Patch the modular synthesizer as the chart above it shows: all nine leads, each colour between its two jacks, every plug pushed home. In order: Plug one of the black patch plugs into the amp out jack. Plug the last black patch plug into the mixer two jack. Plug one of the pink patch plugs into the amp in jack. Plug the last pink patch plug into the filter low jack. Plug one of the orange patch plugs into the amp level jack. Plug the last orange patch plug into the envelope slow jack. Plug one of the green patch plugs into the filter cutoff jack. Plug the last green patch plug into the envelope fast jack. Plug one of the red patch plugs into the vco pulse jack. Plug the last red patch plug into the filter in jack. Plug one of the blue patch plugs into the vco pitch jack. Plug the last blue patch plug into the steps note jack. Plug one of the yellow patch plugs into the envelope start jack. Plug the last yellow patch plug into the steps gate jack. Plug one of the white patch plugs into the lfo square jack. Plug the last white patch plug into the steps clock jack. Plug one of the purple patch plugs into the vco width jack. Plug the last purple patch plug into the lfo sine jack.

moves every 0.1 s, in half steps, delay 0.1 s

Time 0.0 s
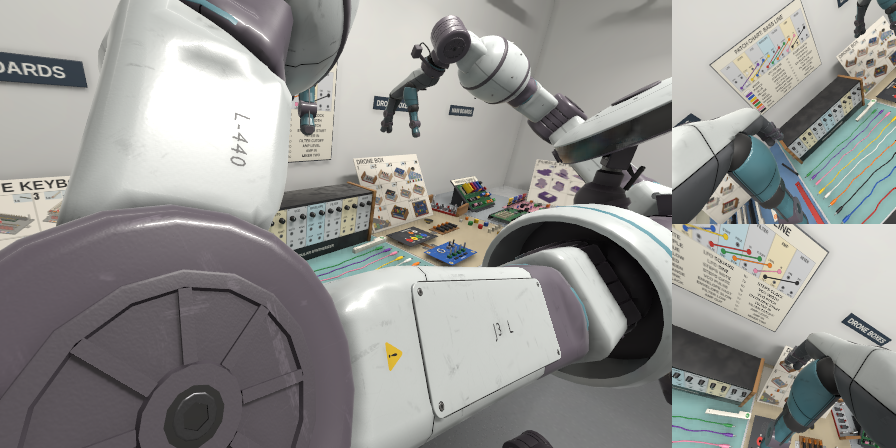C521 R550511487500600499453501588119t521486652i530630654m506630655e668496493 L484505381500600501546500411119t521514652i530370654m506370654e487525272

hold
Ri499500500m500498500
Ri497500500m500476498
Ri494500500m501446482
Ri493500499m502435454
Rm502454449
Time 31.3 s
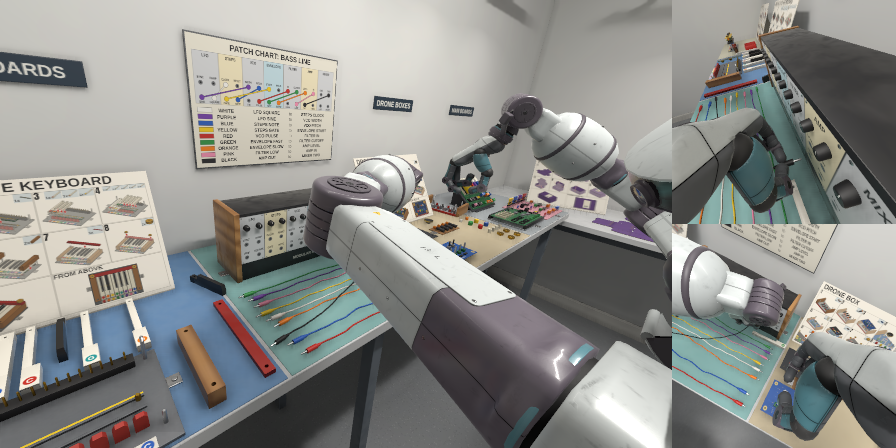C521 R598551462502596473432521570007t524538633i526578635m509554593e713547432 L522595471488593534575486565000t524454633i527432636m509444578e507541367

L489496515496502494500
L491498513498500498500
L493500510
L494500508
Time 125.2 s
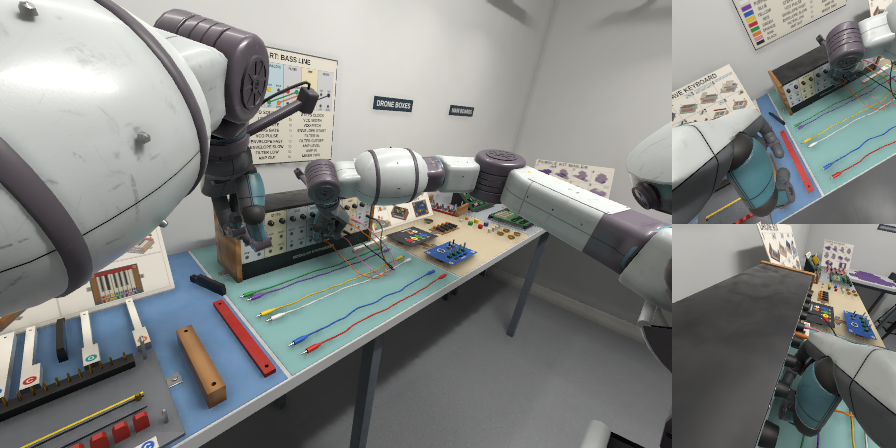C521 R497595461468593517576514564000t520547633i527569637m509556579e605533443 L474550354526596495559480422009t524462633i526421635m509445593e454532229

R494500506t500499500i500499500 L463504478500504500500
R498500502i499500500 L440504462500508500500
R500500498t501499500i499501500 L425504450500510500500e515518451
R502502496t501499500i500502500 L418502443500510500500
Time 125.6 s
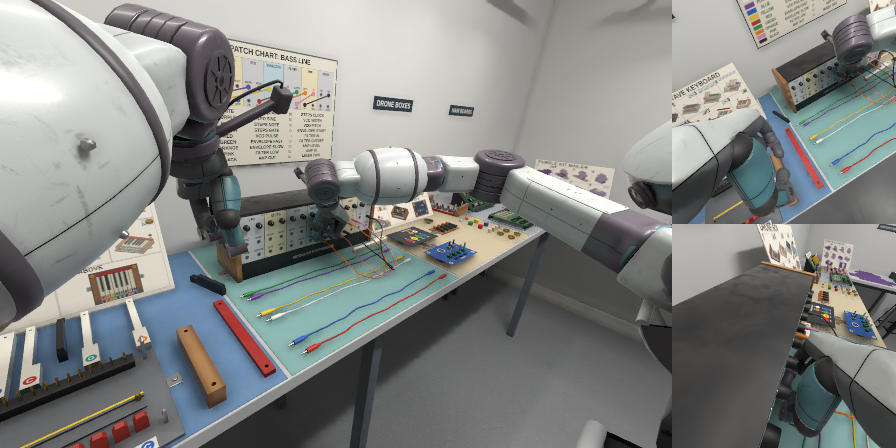C521 R497595462468593517576514564000t519546633i527569637m509556579e606533443 L465551348525597493556480419009t524462633i526421635m509445593e455534225

R504498496i499502500 L422500443498510500500
R510478493t500495500i498506500m500500501 L439502454498508500500
R517454489t502492500i499509499m500499506 L456500471500506500500
R538436466500500498500t503493500i499507498m500498509e530452500 L477500485
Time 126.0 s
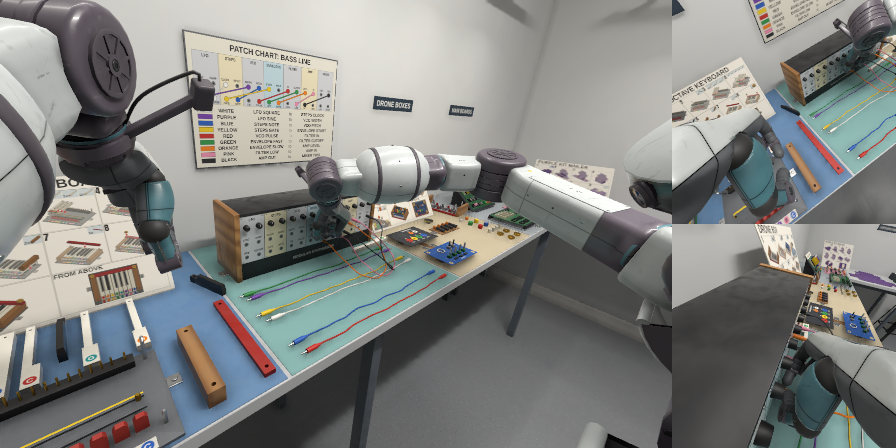C521 R498593461468593517576514564000t520544633i527572637m509556579e607532443 L452551338525596492551479416009t524462633i526421635m509445593e458538216

R556432438502500496500t503497500m500498509e536418492 Le500500498
R553434409502500494500i500500499m500500507e523396479
R531446390498500492500m500501505e496408470
R479476387493498488500t501500500e443428453
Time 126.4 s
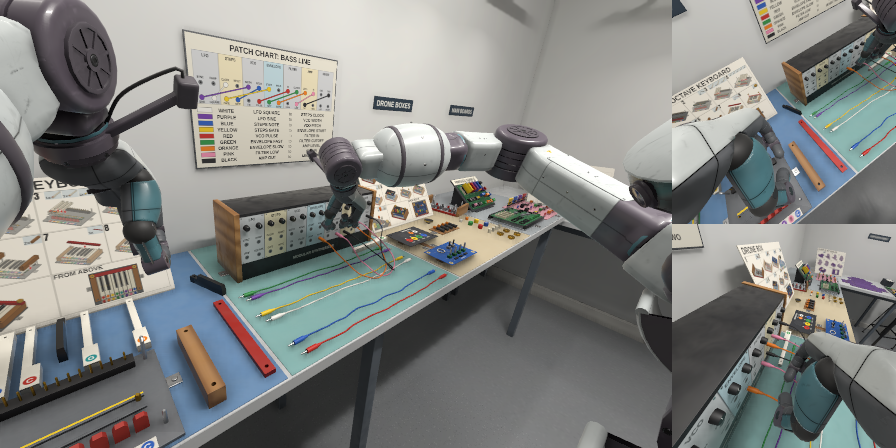C521 R508579446470594518576512564008t523538633i526579636m509554590e613518442 L449551337525596492550480416009t524462633i526421635m509445593e458539214

R427500394489496487500e398460444
R398522404487496487500e375470429
R392532412489496489500e375490427
R401540422492496493500e386512435
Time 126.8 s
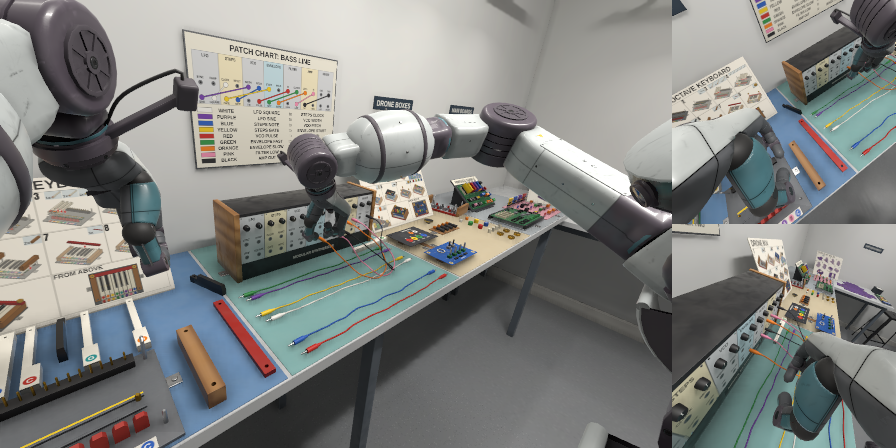C521 R494580425477597511575510565008t524538633i526579635m509555592e596507431 L449551337525596491550479416009t524462633i526421635m509445593e458539214

R414552429494498494500e401534446
R428564442494498496500e415544455
R441572454e430550464
R454568465e448544473
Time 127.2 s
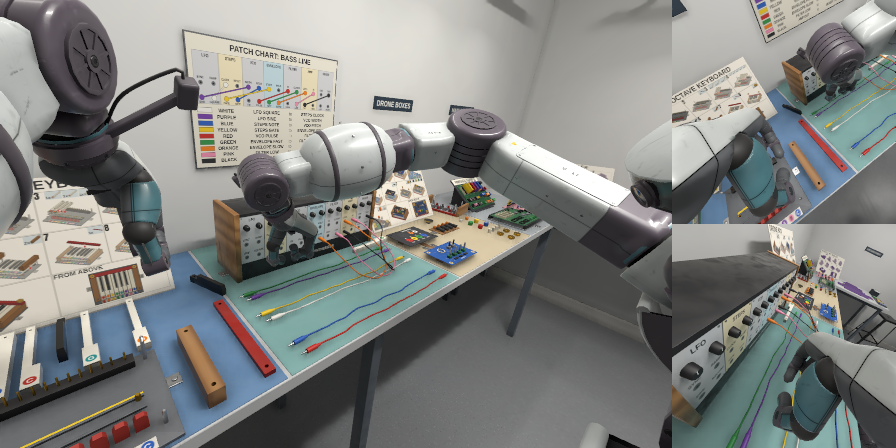C521 R477591411482598507575509566008t524538633i526578635m509555592e574512418 L449551336525596491550480416009t524462633i526421635m509445593e458539214

R466554474
R483530485
hold
hold
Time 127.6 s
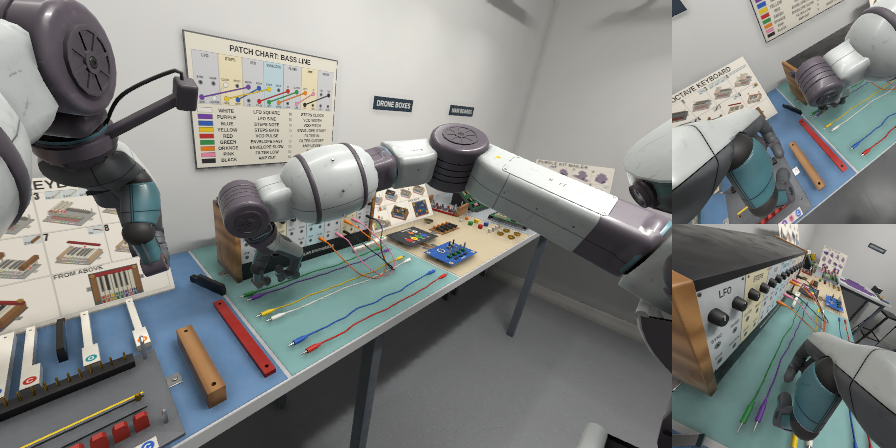C521 R471601406482598507575510566008t524538633i526578635m509555592e566520414 L449551336525596491550480416009t524462633i526421635m509445593e458539214

hold
R485512517500502500500
R470526532500506500500e478540493
R470536532e478558501
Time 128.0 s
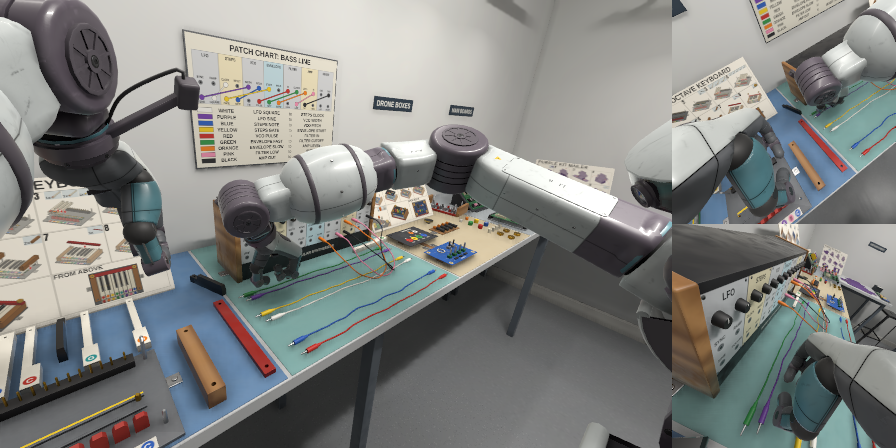C521 R469602408481598507575510565008t524538633i526578635m509555592e565521414 L449551336525596491550480416009t524462633i526421635m509445593e458539214

R479538521e488560507
R493532510502502500500e492544504
R500524500
R507512490
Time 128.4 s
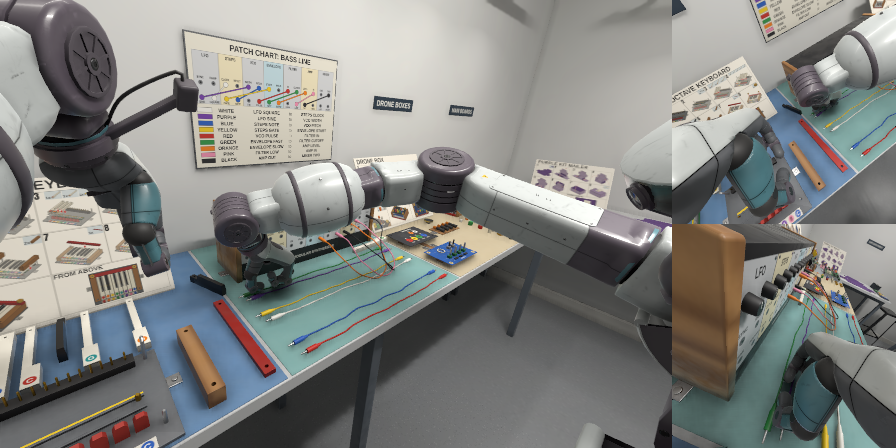C521 R466609412482598507577509563008t524538633i526578635m509555592e562532414 L449551337525596491550480416009t524462633i526421635m509445593e458539214

R515510481
R519502479
R521496477
R515478485
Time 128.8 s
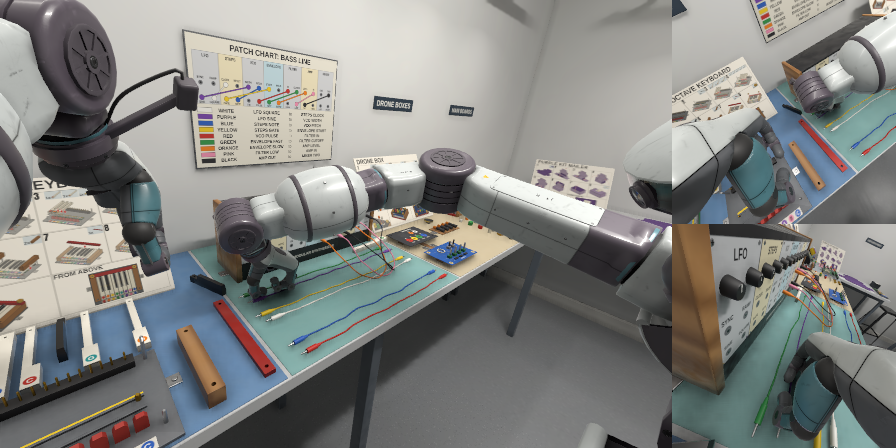C521 R469610408482598508577509563008t524538633i526578635m509555592e563533415 L449551337525596491550480416009t524462633i526421635m509445593e458539214

R506458494500498500500
R500456498502486502500e512468505
R496468500504474502500
R496484504504466502500e519490517
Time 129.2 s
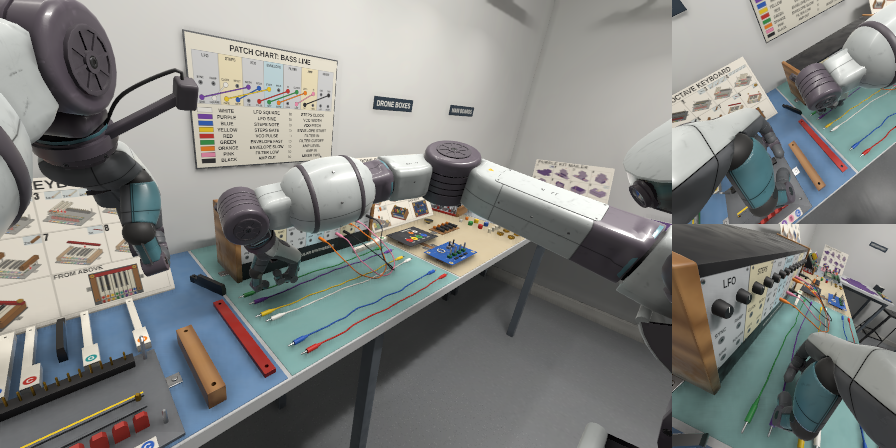C521 R470604407481598508574509566008t524538633i526578635m509555592e565529416 L449551337525596491550480416009t524462633i526421635m509445593e458539214

R496496504504464504500e525496522
R494500504504462506500
R494498502504460506500
R494498502504462506500
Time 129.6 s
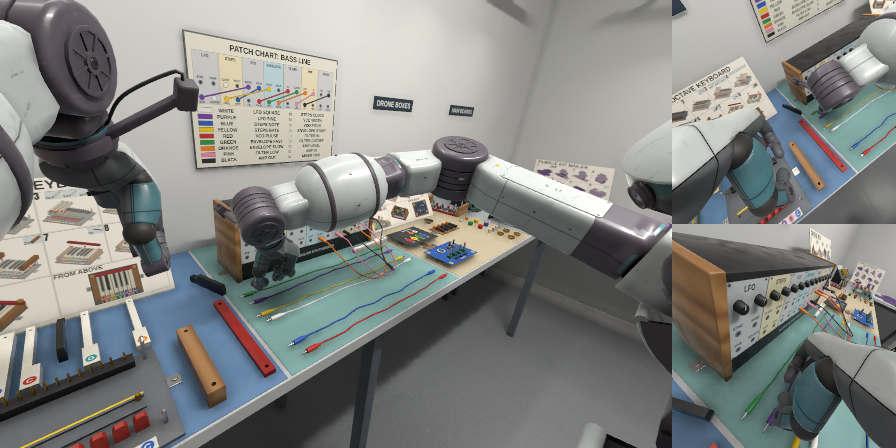C521 R468602408476597505552508585008t524538633i526578635m509555592e570526420 L449551337525596491550480416009t524462633i526421635m509445593e458539214

R496500502504462506500
R496500504504462506500e533486522
R494500504504462506500
R494498502502462508500
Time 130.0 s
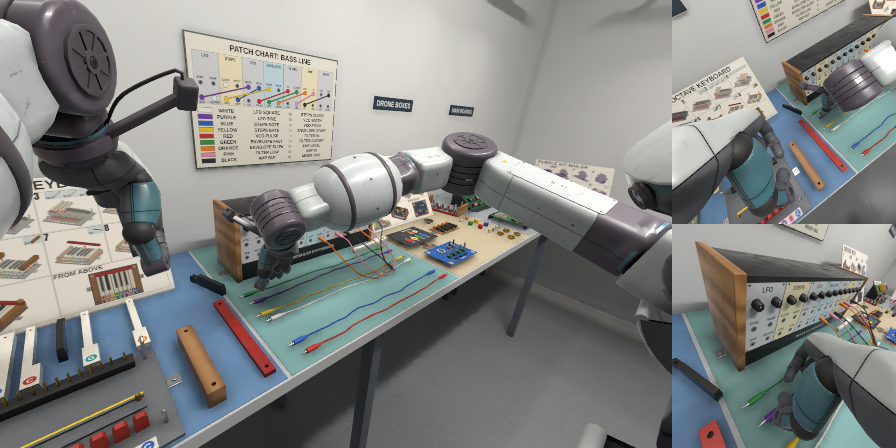C521 R467601408472596501526506596008t524538633i526578635m509555592e577524425 L449551337525596492550480416009t524462633i526421635m509445593e458539214

R494498502502462508500
R494500504502462508500
R494500504500462508500e542502528
R496500504500466506500
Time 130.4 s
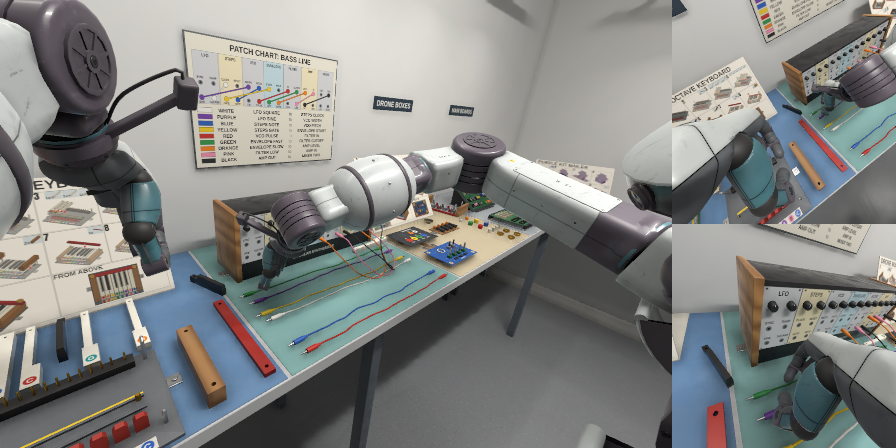C521 R465601408468595495499505600008t524538633i526578635m509555592e584524430 L449551337525596492550480416009t524462633i526421635m509445593e458539214

R496500504500472506500
R498502502500484504500
hold
hold
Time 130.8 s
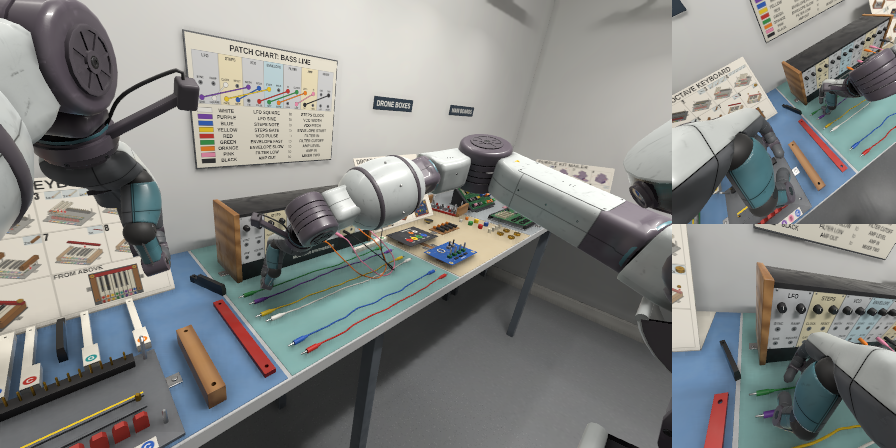C521 R465601409467594490482504598008t524538633i526578635m509555592e591525434 L449551337525596491550480416009t524462633i526421635m509445593e458539214

hold
R480512495
R459524490498502498500e461514480
R455536489e453520477
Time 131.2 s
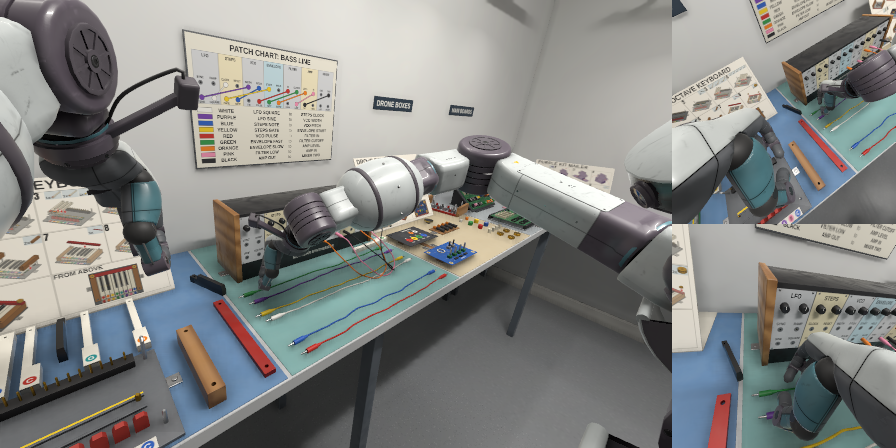C521 R462602408466594490482504598008t524538633i526578635m509555592e590525434 L449551337525596491550480416009t524462633i526421635m509445593e458539214

R465536492e467522484
R484532495e482522493
R498526498e492516498
R502516500e498506500
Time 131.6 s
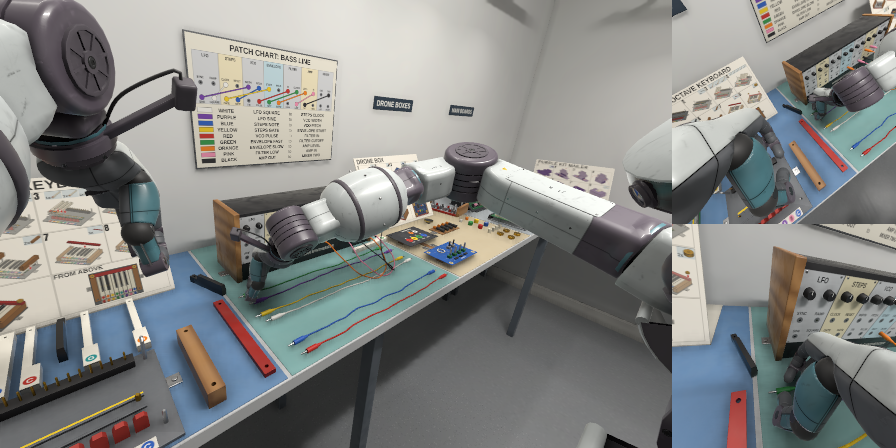C521 R456610407467594489483505598008t524538633i526578635m509555592e582530430 L449551336525596491550480416009t524462633i526421635m509445593e458539214

hold
hold
hold
hold
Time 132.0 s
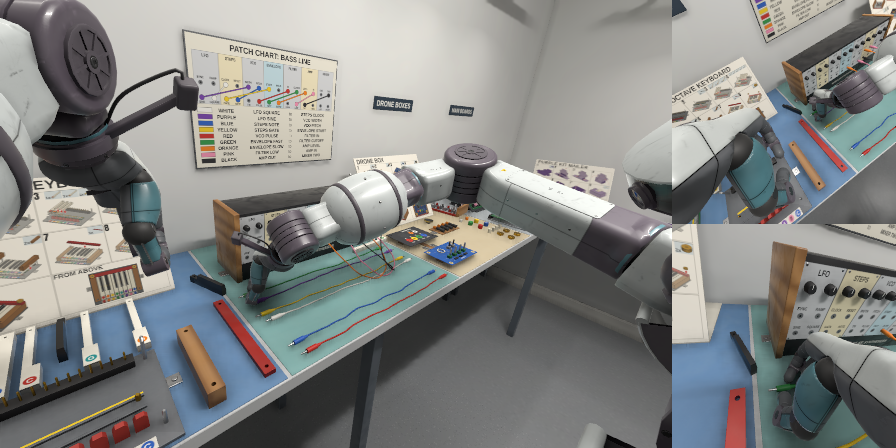C521 R456611407467594489483505598008t524538633i526578635m509555592e582530430 L449551337525596491550480416009t524462633i526421635m509445593e458539214

hold
hold
R500502500500502500500
R500506502
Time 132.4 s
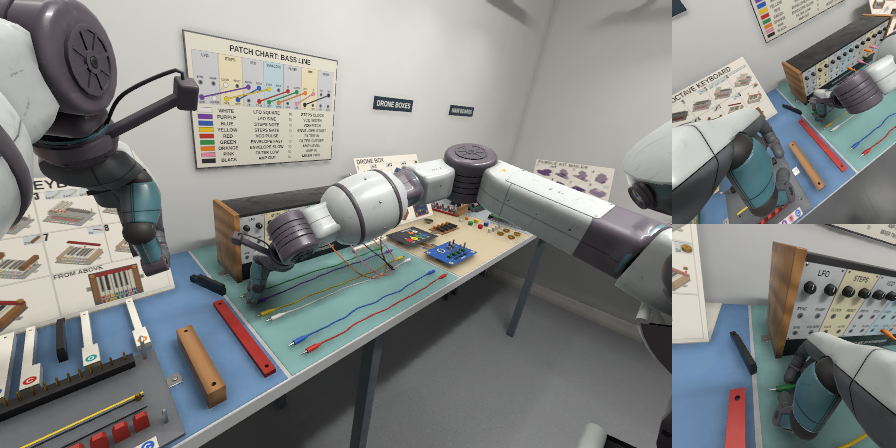C521 R457611407467594490483505598008t524538633i526578635m509555592e582530430 L449551337525596491550480416009t524462633i526421635m509445593e458539214

R500508502
R500500500
hold
hold
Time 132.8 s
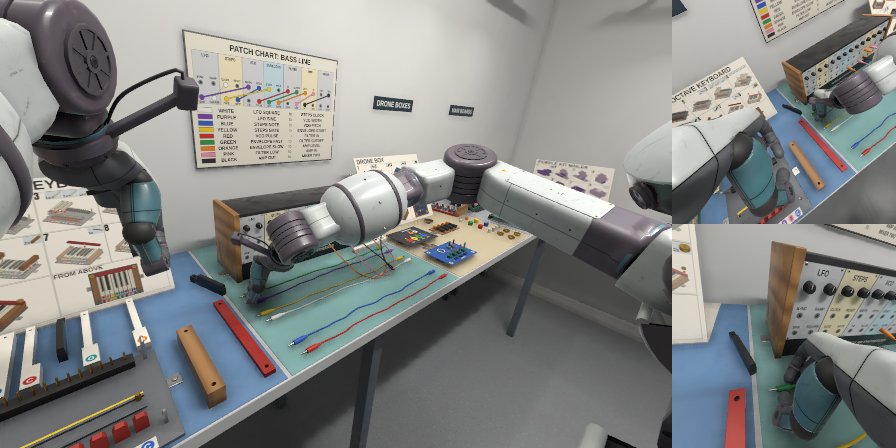C521 R457611407467594490484505599008t524538633i526578635m509555592e582531430 L449551336525596491550480416009t524462633i526421635m509445593e458539214

hold
hold
hold
Rt500502500i500498500
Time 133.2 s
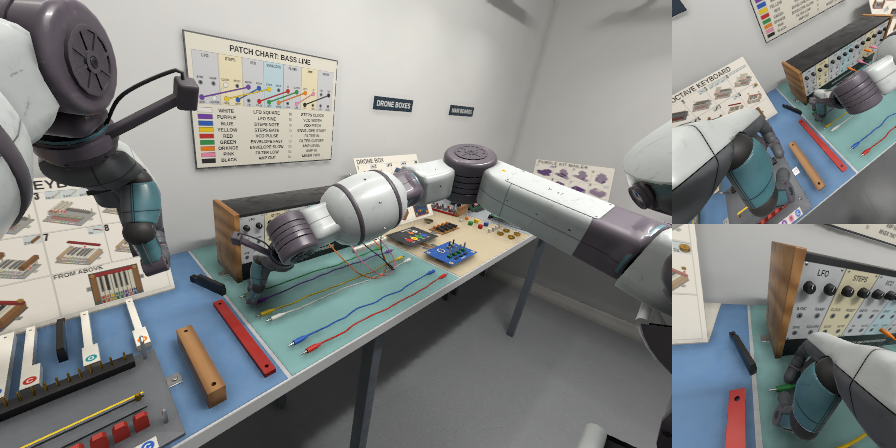C521 R457611407467594490484505599008t524538633i526578635m509555592e582531430 L449551336525596491550480416009t524462633i526421635m509445593e458539214

Rt500504500i501495500
Rt500504500
Rt500504500i501495500
Ri500495500
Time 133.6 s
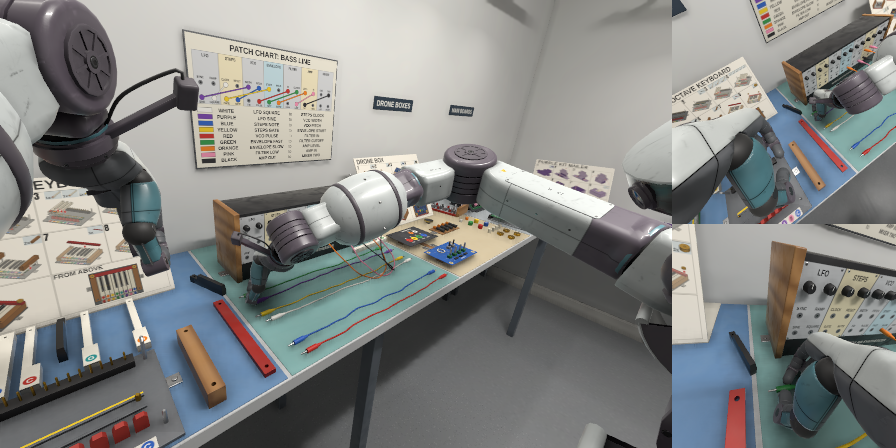C521 R456611407467594490484505599002t525541633i527574635m509555592e582531430 L449551337525596491550480416009t524462633i526421635m509445593e458539214

Rt499503500i500495500
Rt499504500i500495500
R500502502t500500499i500499500
R500504502t501502498i501498498m500500499
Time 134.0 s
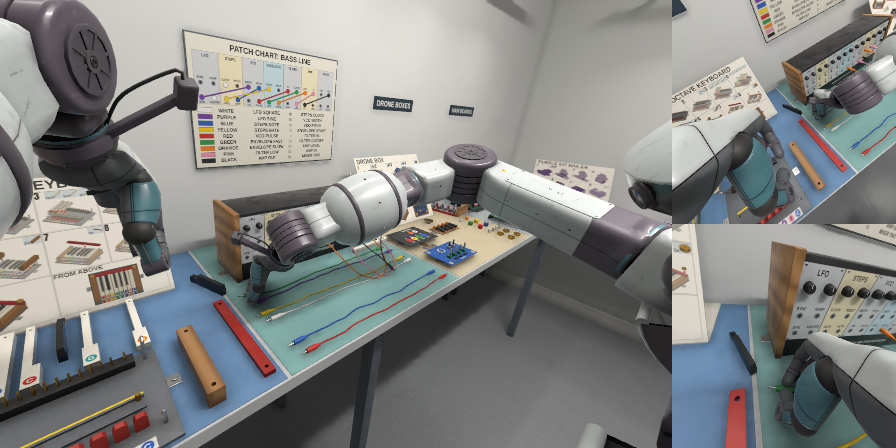C521 R456611407467594490484505599000t524544634i527569636m509555592e582531430 L449551336525596491550480416009t524462633i526421635m509445593e458539214

Rt501505497i501495497m500499496
Rt501506497i501495497
Rt500507497i501494497m500500496
R500502500t500507498m500500496
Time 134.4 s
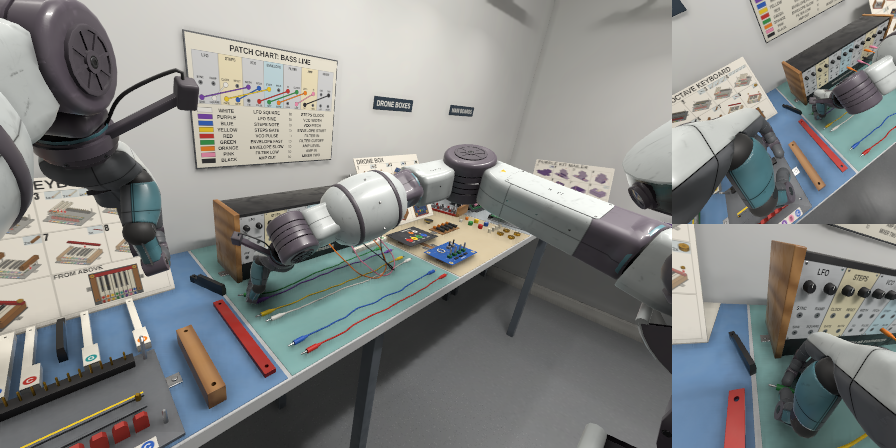C521 R457611407467594490484505599000t525544632i528568635m509554589e582531430 L449551337525596491550480416009t524462633i526421635m509445593e458539214

Rt500504499i501496499m500500496
R500504500t500503499i500497499m500500496
Rt500504498i500496498m500500496
Rt500505498i501495497m500500496
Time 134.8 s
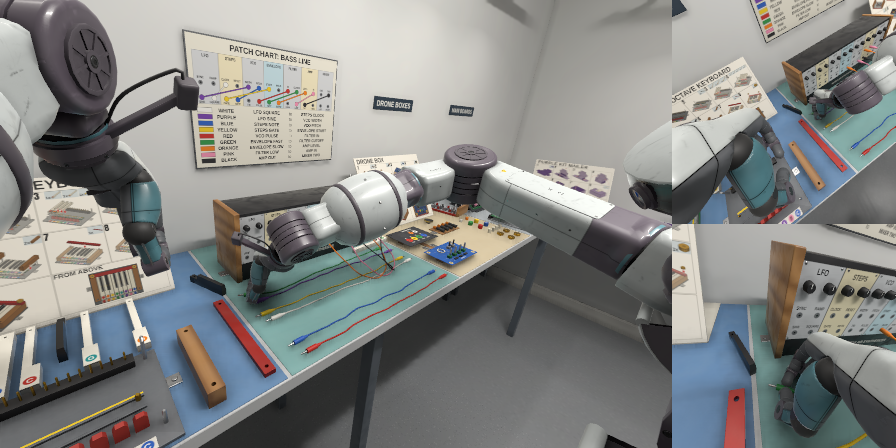C521 R457611407467594490484505599000t525545633i528568635m509554584e582531430 L449551336525596491550480416009t524462633i526421635m509445593e458539214

Rt500506498i501494497
Rm500501498
Rt500507497i501493496m500501498
Rm500501498
Rm500501499
hold
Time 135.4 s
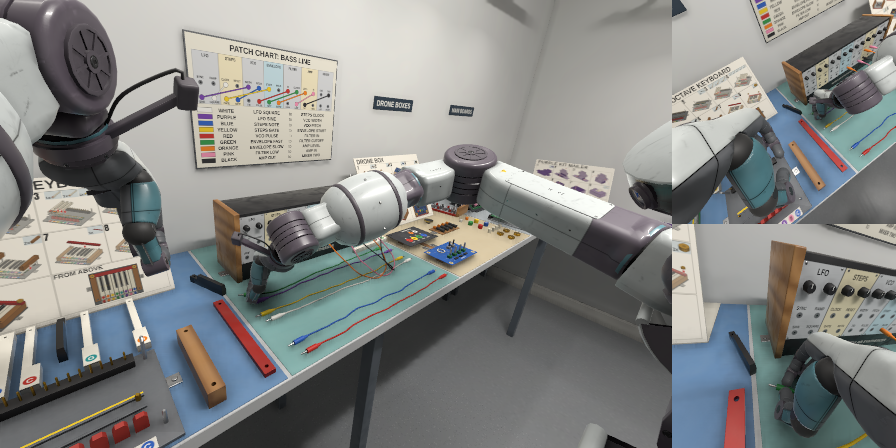C521 R457611407467594490484505599000t525545633i527568635m509556578e582531430 L449551336525596491550480416009t524462633i526421635m509445593e458539214

hold
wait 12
R498488498t501509496i502491495
R496468496t501510496
R497438488500500504500t501508497i502492496e508470498
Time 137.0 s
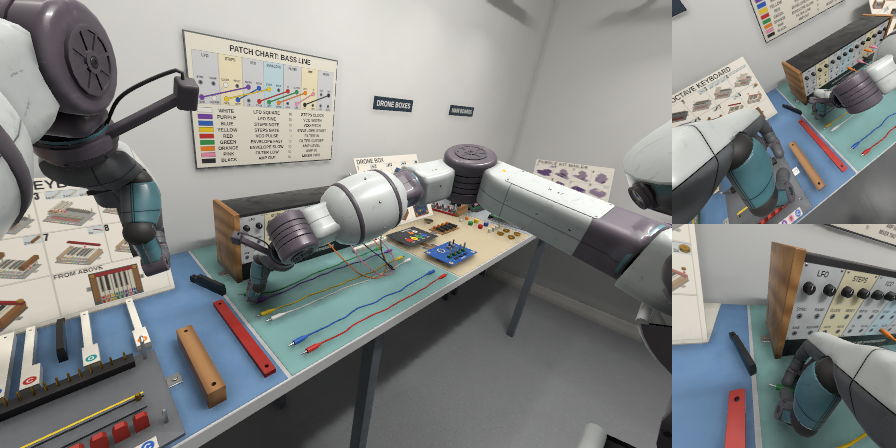C521 R456610407467594490484505599000t525545633i528568635m509556578e582531430 L449551337525596491550480416009t524462633i526421635m509445593e458539214

R503418482500498508500t500505498i501495497e516456499
R509404477501498510500t500503498e522450501
R511396475499498510500e526448500
R510384471499498512500e528448500
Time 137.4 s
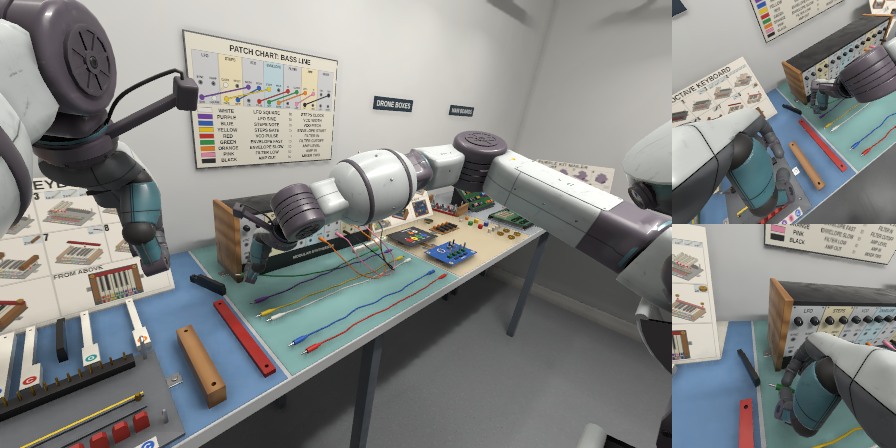C521 R457592403462592490483504598000t525545633i528568635m509556578e585523430 L449551336525596492550480416009t524462633i526421635m509445593e458539214

R514380469499496512500i500496498e532448500
R514368467499496514500t501505498i501495497e536440498
R518366467497496514500t501506498i501494497e536442496
R518362467497496516500t501504499i501496498e538444496
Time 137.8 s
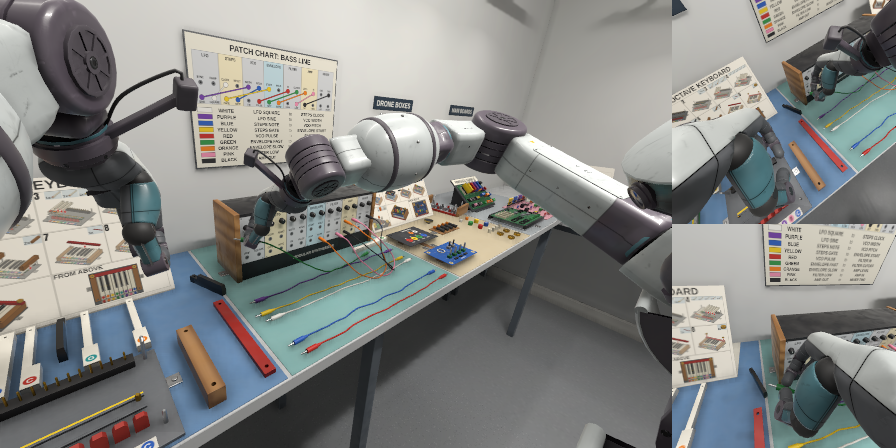C521 R459566396453588488480503598000t525545633i528568635m509556578e591511430 L449551337525596491550480416009t524462633i526421635m509445593e458539214

R518366469497496516500i500495497e536448494
R518370473497496514500t500504498e532464498
R521376477499496512500e524490507
R525384482499498512500e524490507
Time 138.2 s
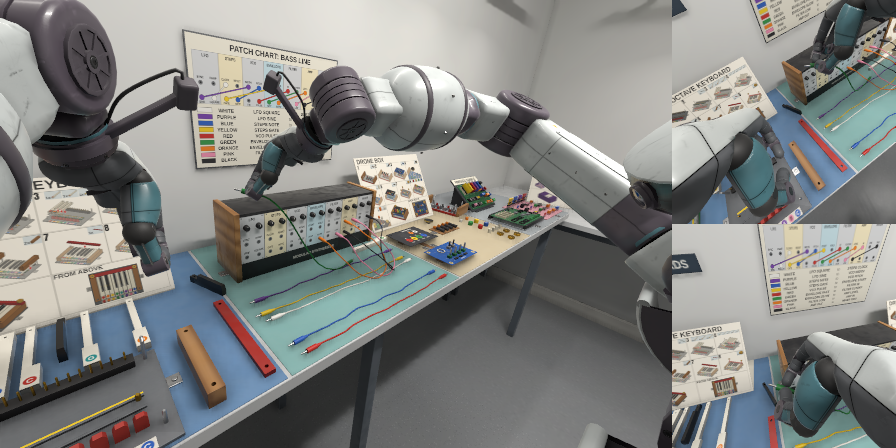C521 R463538390445582485477502597000t525545633i527568635m509556578e599501429 L449551336525596491550480416009t524462633i526421635m509445593e458539214

R525388486497498512500t500506498i501494497e520494507
R527392490497498512500t501507497i502493496e519500509
R530402494499496510500t501508497i502492496
R530408500499498510500t501509496i502491495
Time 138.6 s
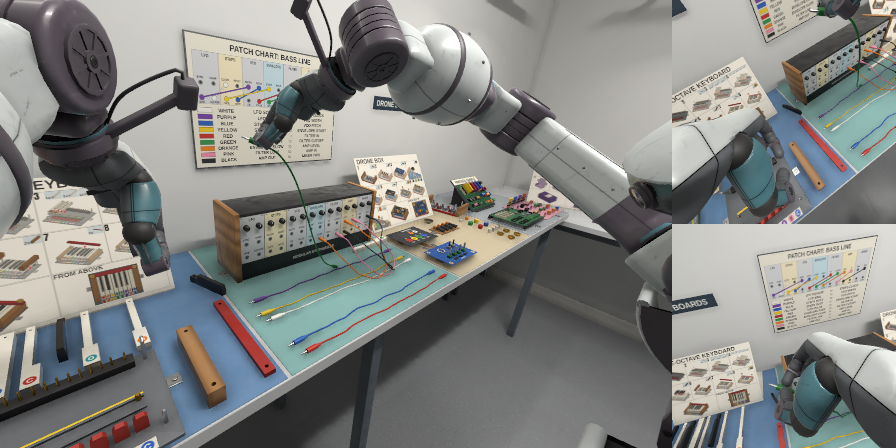C521 R468515387438577483476502597000t525545633i528568635m509556578e603500430 L449551336525596491550480416009t524462633i526421635m509445593e458539214

R530410502499498510500t501507496i501492495e514502507
R534414504498498508500t500504498i500495497e515506509
R539426510498498508500
R547460523t500503499
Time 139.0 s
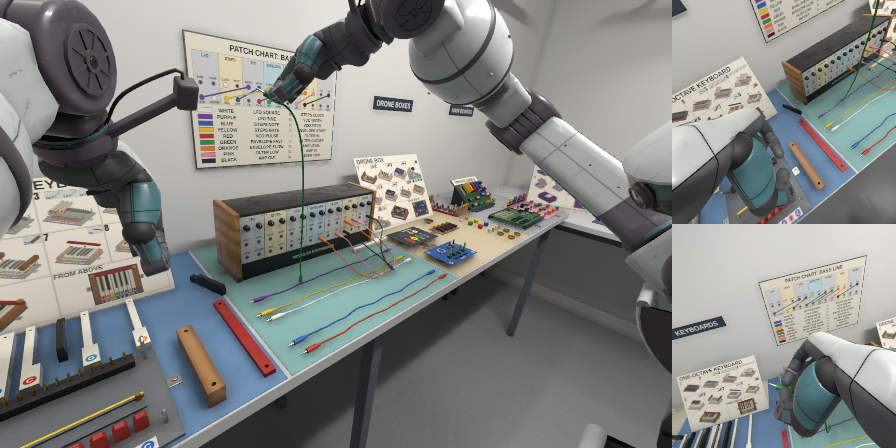C521 R475496387434572481474501597000t525545633i528568635m509556578e607499432 L449551336525596491550480416009t524462633i526421635m509445593e458539214

R554498535
R536514530t501504498
R513508513
R498504498500498500500
